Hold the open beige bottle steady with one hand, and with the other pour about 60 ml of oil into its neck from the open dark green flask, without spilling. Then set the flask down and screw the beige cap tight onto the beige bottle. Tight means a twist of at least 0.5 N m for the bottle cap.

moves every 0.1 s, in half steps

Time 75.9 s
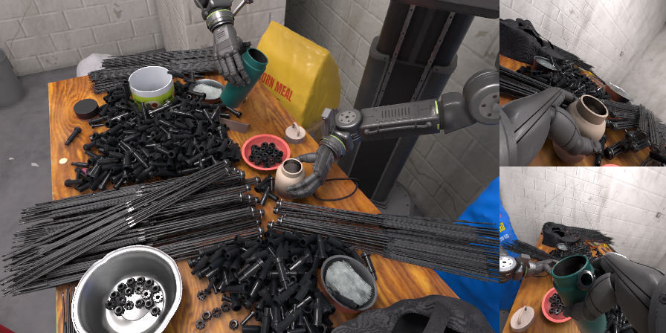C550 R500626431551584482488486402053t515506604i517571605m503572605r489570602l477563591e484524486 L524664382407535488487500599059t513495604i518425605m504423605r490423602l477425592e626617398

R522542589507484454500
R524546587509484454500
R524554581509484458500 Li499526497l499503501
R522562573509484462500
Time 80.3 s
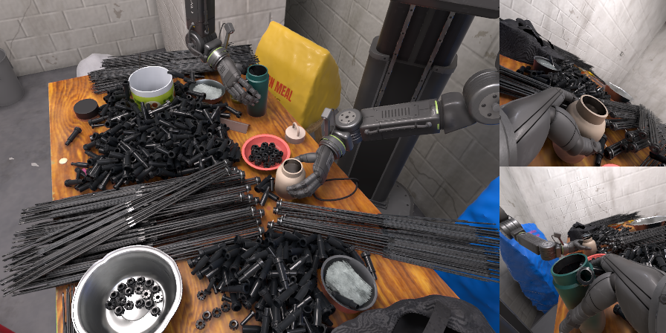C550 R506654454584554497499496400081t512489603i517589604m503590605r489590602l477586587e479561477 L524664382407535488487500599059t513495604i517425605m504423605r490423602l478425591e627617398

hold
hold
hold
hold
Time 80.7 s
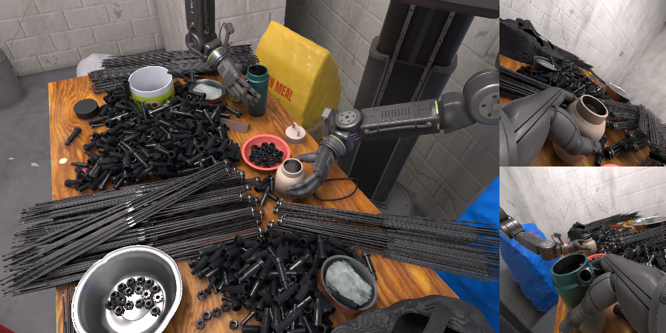C550 R506654454584554497499496400081t512489603i517589604m503590605r489590602l477586587e479561477 L524664382407535488487500599059t513495604i517425605m504423605r490423602l478425591e627617398

hold
hold
hold
hold
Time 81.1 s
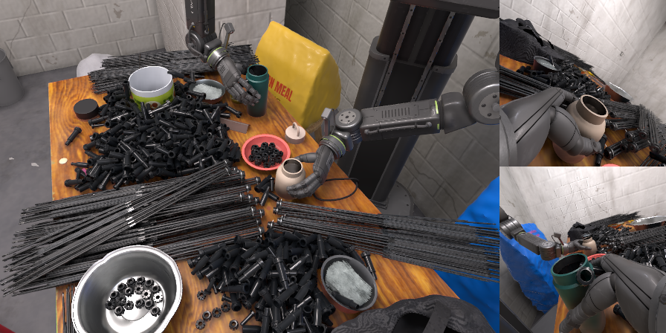C550 R506654454584554497499496400081t512489603i517589604m503590605r489590602l477586587e479561477 L524664382407535488487500599059t513495604i517425605m504423605r490423602l478425591e627617398

hold
hold
hold
hold
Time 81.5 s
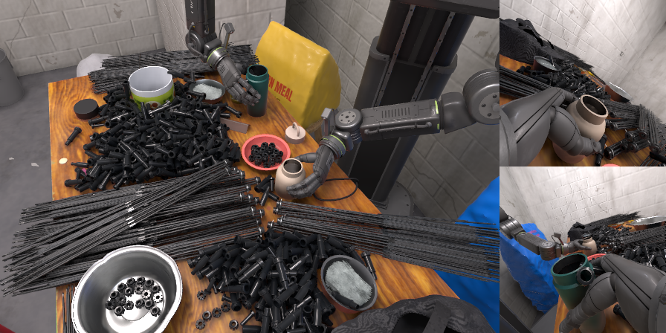C550 R506654454584554497499496400081t512489603i517589604m503590605r489590602l477586587e479561477 L524664382407535488487500599059t513495604i517425605m504423605r490423602l478425591e627617398

hold
hold
hold
hold
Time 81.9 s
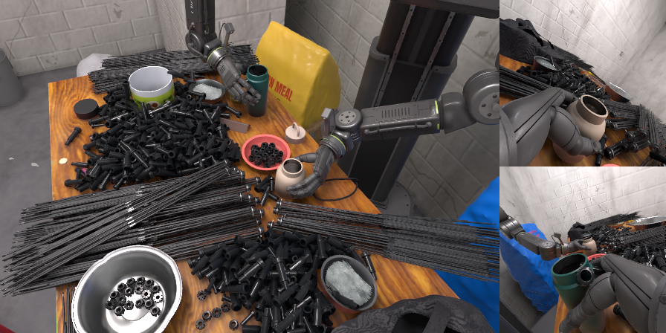C550 R506654454584554497499495400081t512489603i517589604m503590605r489590602l477586587e479561477 L524664382407535488487500599059t513495604i517425605m504423605r490423602l478425591e627617398

hold
hold
hold
hold
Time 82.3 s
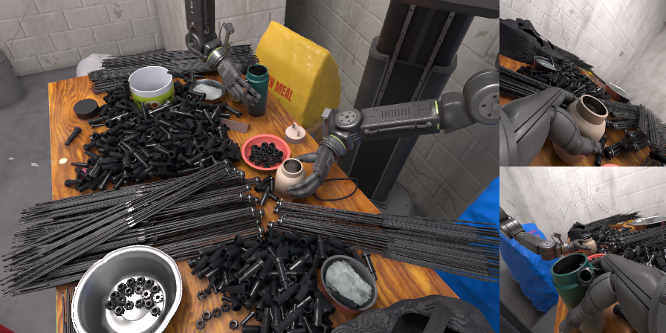C550 R506654454584554497499496400081t512489603i517589604m503590605r489590602l477586587e479561477 L524664382407535488487500599059t513495604i517425605m504423605r490423602l478425591e627617398

hold
hold
hold
hold
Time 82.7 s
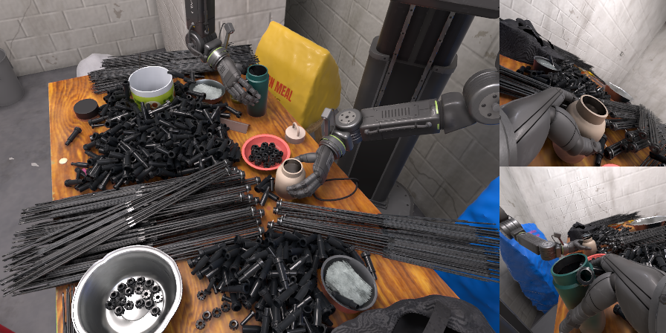C550 R506654454584554497499496400081t512489603i517589604m503590605r489590602l477586587e479561477 L524664382407535488487500599059t513495604i517425605m504423605r490423602l478425591e627617398

hold
hold
hold
hold
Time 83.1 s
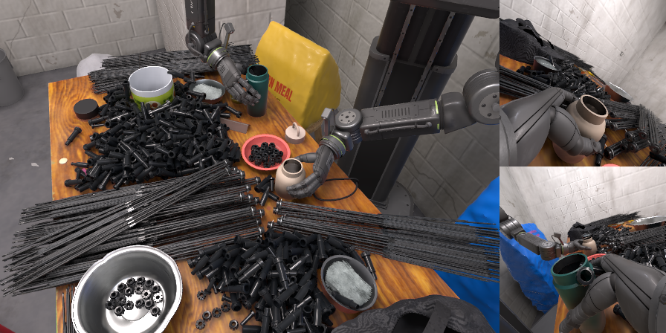C550 R506654454584554497499496400081t512489603i517589604m503590605r489590602l477586587e479561477 L524664382407535488487500599059t513495604i517425605m504423605r490423602l478425591e627617398

hold
hold
hold
hold
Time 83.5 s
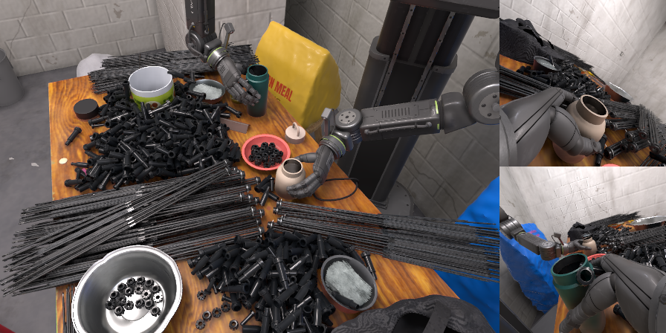C550 R506654454584554497499496400081t512489603i517589604m503590605r489590602l477586587e479561477 L524664382407535488487500599059t513495604i517425605m504423605r490423602l478425591e627617398

hold
hold
hold
hold
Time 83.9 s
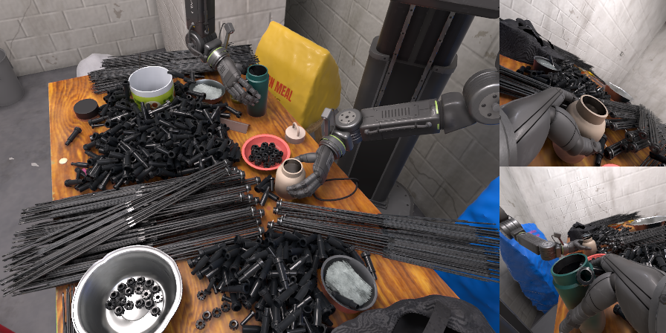C550 R506654454584554497499496400081t512489603i517589604m503590605r489590602l477586587e479561477 L524664382407535488487500599059t513495604i517425605m504423605r490423602l478425591e627617398

hold
hold
hold
hold
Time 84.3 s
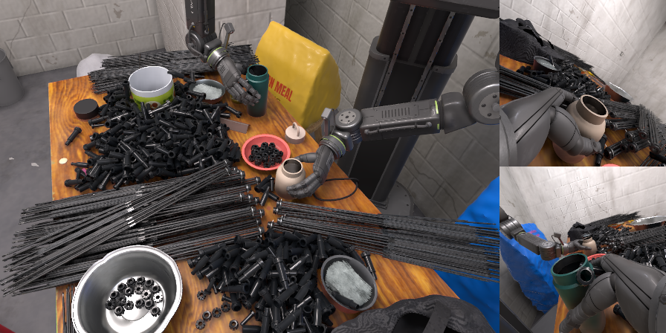C550 R506654454584554497499495400081t512489603i517589604m503590605r489590602l477586587e479561477 L524664382407535488487500599059t513495604i517425605m504423605r490423602l478425591e627617398

hold
Lm499516498
hold
hold
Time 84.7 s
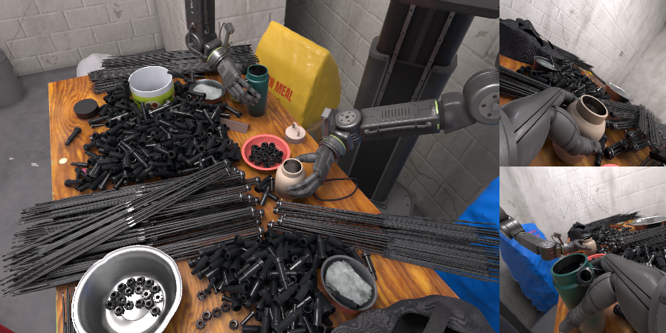C550 R506654454584554497499496400081t512489603i517589604m503590605r489590602l477586587e479561477 L524664382407535488487500599059t513495604i517425605m503423605r490423602l478425591e627617398

hold
hold
hold
hold
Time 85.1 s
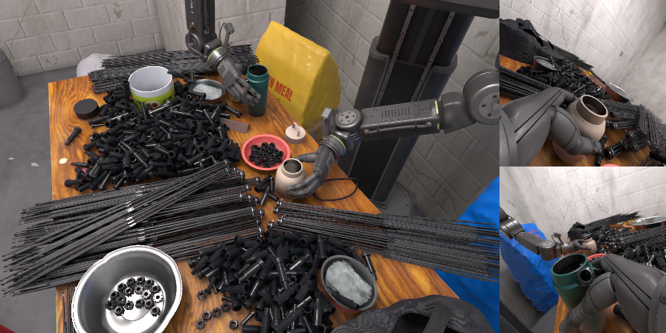C550 R506654454584554497499496400081t512489603i517589604m503590605r489590602l477586587e479561477 L524664382407535488487500599059t513495604i517425605m503423605r490423602l478425591e627617398

hold
hold
hold
hold
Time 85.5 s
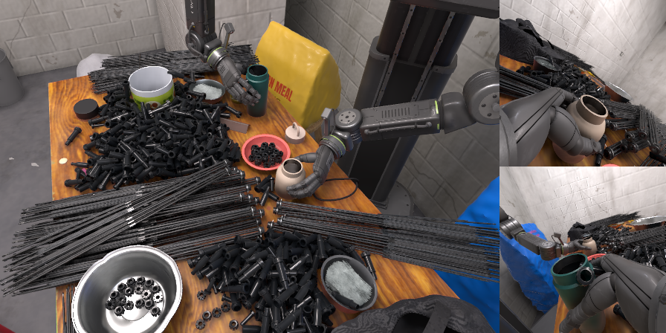C550 R506654454584554497499496400081t512489603i517589604m503590605r489590602l477586587e479561477 L524664382407535488487500599059t513495604i517425605m503423605r490423602l478425591e627617398

hold
hold
hold
hold
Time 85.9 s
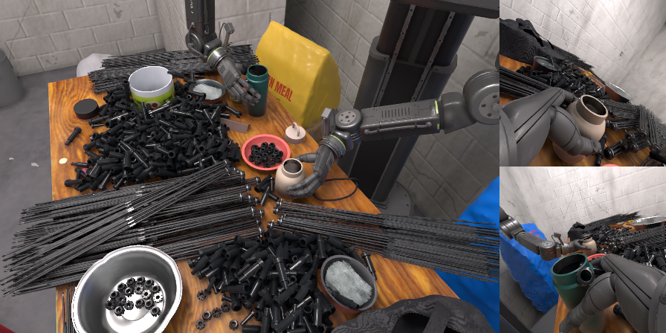C550 R506654454584554497499496400081t512489603i517589604m503590605r489590602l477586587e479561477 L524664382407535488487500599059t513495604i517425605m503423605r490423602l478425591e627617398

hold
hold
hold
hold
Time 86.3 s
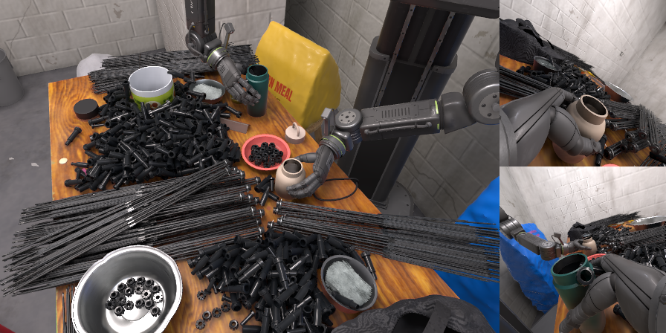C550 R506654454584554497499496400081t512489603i517589604m503590605r489590602l477586587e479561477 L524664382407535488487500599059t513495604i517425605m503423605r490423602l478425591e627617398

hold
hold
Lt500452485i500526497l500501500
hold
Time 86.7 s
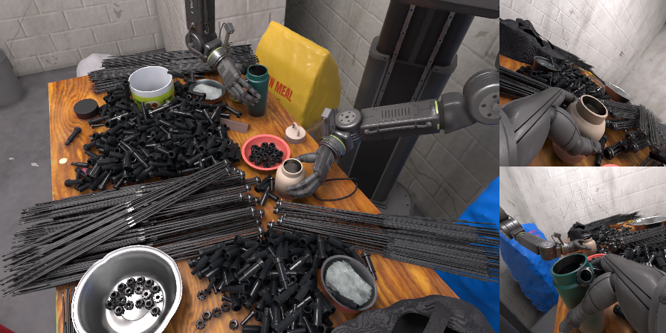C550 R506654454584554497499495400081t512489603i517589604m503590605r489590602l477586587e479561477 L524664382407535488487500599059t513495604i518425605m503423605r490423602l478425591e627617398

hold
Lm501516498l500502501
hold
hold
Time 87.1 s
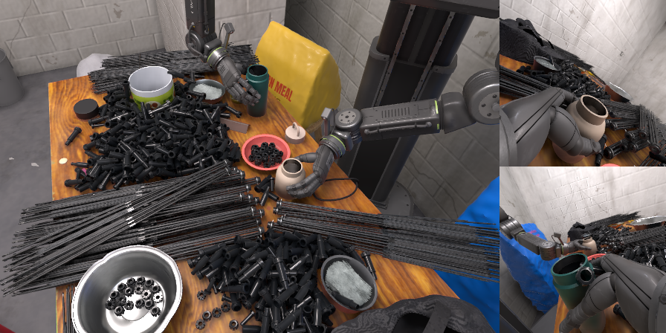C550 R506654454584554497499495400081t512489603i517589604m503590605r489590602l477586587e479561477 L524664382407535488487500599059t512495604i519425605m504423605r490422602l477425592e626617398

hold
Ll501501500
hold
hold
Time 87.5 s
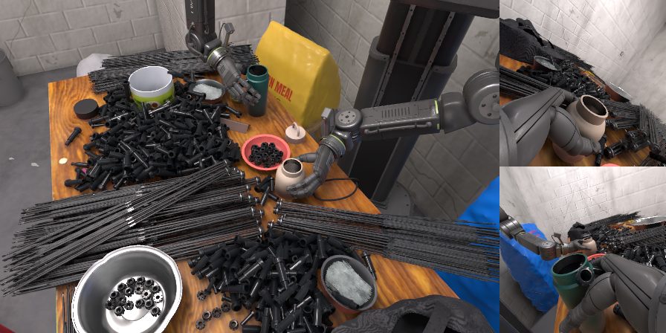C550 R506654454584554497499495400081t512489603i517589604m503590605r489590602l477586587e479561477 L524664382407535488487500599059t512495604i519425605m504423605r490422602l478425591e627617398

hold
hold
R488498500502504504500
R472496501504506510500
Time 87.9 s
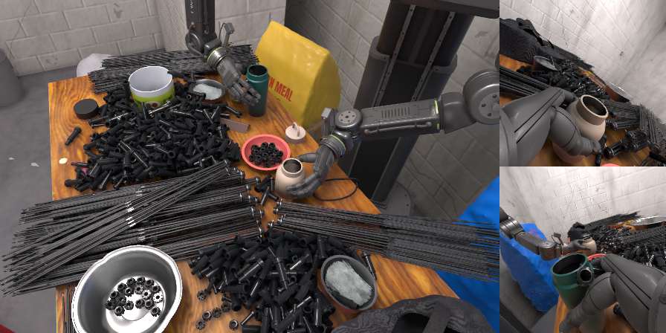C550 R506654454584554497499496400081t512489603i517589604m503590605r489590602l477586587e479561477 L524664382407535488487500599059t512495604i519425605m504423605r490422602l478425591e627617398

R452496501504510516500
R440496498505512520500 Lt502452485i498526497l500502501
R434496498505514522500
R434494496503514526500
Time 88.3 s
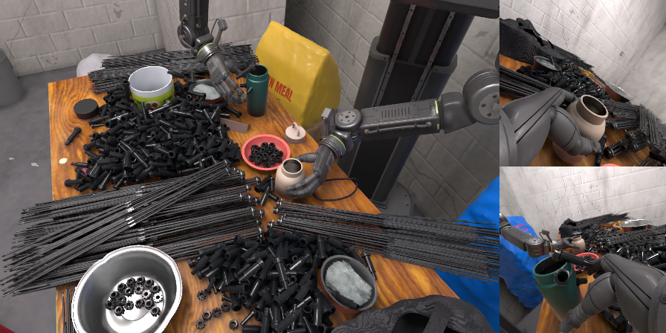C550 R496653454578563493492499400081t512489603i517589604m503590605r489590602l477586587e479557477 L524664382407535488487500599059t512495604i518425605m504423605r490422602l477425592e627617398

R446486487497506530500 Ll501501500
R461478477491496534500
R485470466483484532500
R505468462479476529500
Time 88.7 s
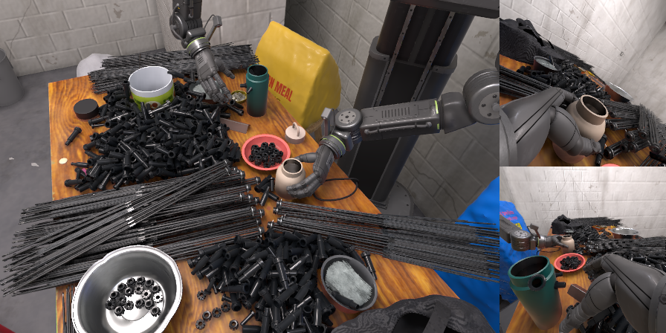C550 R488651451565576491494493400081t512489603i517589604m503590605r489590602l477586587e478550478 L524664382407535488487500599059t513495604i518425605m504423605r490423602l478425592e627617398

R517466458477472527500
R523466459477470527500
R525466459475468525500
R525466459475468525500
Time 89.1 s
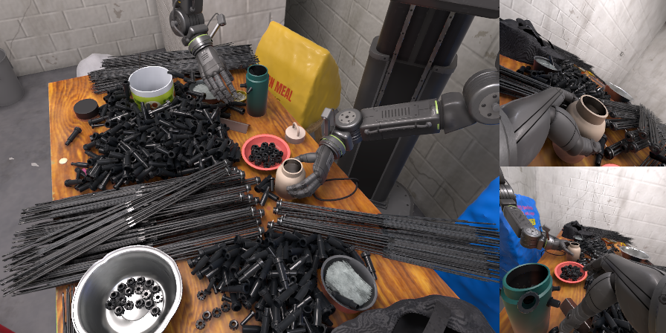C550 R490646444553584491513481403081t512489603i517589604m503590605r489590602l477586587e478544479 L524664382407535488487500599059t513495604i518425605m504423605r490423602l478425592e627617398

R523466459475470525500
R525466459477470525500
R525468459477470527500
R527468459477470527500e506478510
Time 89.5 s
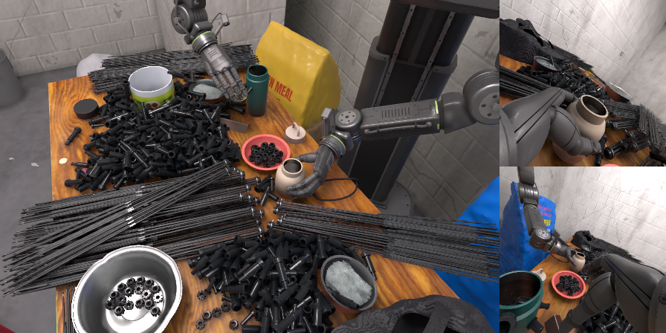C550 R494640437541590487534472410081t512489603i517589604m503590605r489590602l477586587e479538480 L524664382407535488487500599059t513495604i518425605m504423605r490423602l478425592e627617398

R531470459477470527500e508482514
R539474459477470527500
R555484461481472531500
R573494462487476534500
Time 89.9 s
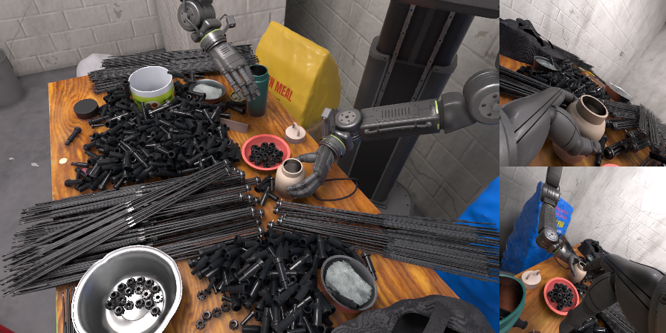C550 R499636429528594482555469422081t512489603i517589604m503590605r489590602l477586587e480535482 L524664382407535488487500599059t513495604i518425605m504423605r490423602l478425592e627617398

R593512469495484534500
R607530479503494532500
R600538493509496526500
R584538500511494520500
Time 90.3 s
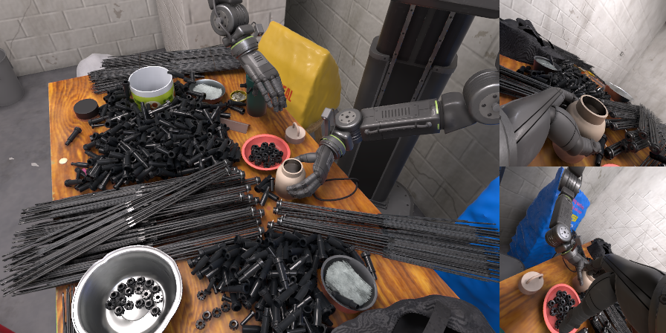C550 R515641424510598483564481426081t512490603i517589604m503590605r489590602l477586587e479539482 L524664382407535488487500599059t513495604i518425605m504423605r490423602l478425592e626617398

R570536504512490516500
R560538506514486512500
R550538509514480510500
R544538511514476508500 Lt503452485l500499500
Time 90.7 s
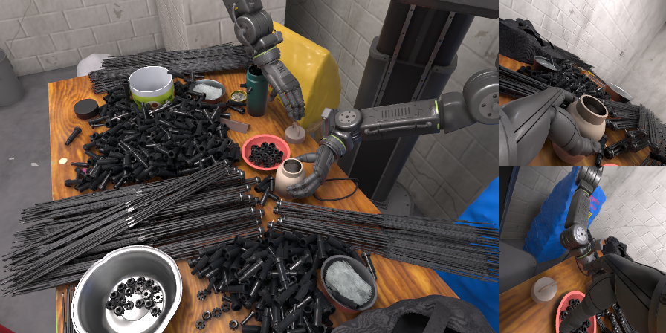C550 R525647425503600491571492430081t512490603i517589604m503590605r489590602l477586587e478547479 L524664382407535488487500599059t513495604i518425605m504423605r490423602l478425592e626617398

R538536513514474506500e495542476 Le498498502
R532532513514472504500e498540484
R526524513512478502500
hold
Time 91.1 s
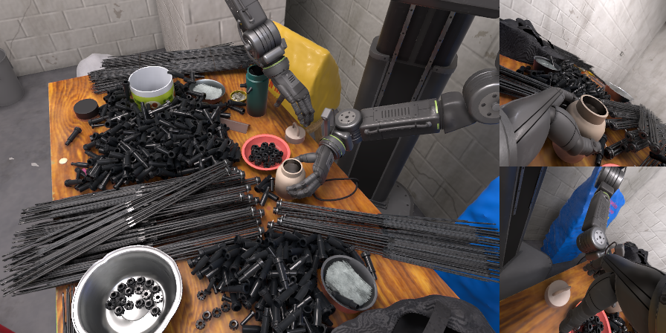C550 R530653428500600499581500441081t512490603i517589604m503590605r489590602l477586587e477554475 L524664382407535488487500599059t513495604i518425605m504423605r490422602l478424591e626617398

R508504502 Lm500515498l499502501
hold
R502500500
hold
